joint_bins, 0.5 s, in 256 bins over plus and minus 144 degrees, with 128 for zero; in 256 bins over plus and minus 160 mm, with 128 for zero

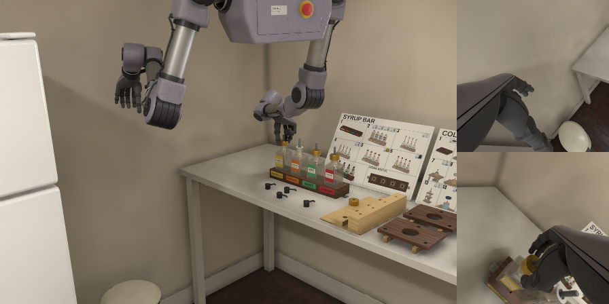R joints 3 -6 72 -44 -66 80, 445 -308 169, -1 0 -100, 42 -91 -1, 45, tips 15 17 124, 23 76 126, 5 77 125, -11 40 66, -27 38 59. L joints -5 21 128 15 -84 13, 430 331 396, 0 0 -100, -100 0 0, 96, tips 15 12 123, 26 -105 124, 5 -106 125, -16 -106 122, -40 -102 103. Torso joints 732. Base. Camera -1183 706 703, 87 -40 -29, -43 -90 -4

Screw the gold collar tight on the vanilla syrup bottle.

122 137 141 168 142 64 119 128 128 128 128 128 128 128 128 128 128 128 128 128 128 128 128 128 128 128 128 128 255 128 128 128 128 128 128 128 128 128 128 128 128 128 128 128 128 128 128 128
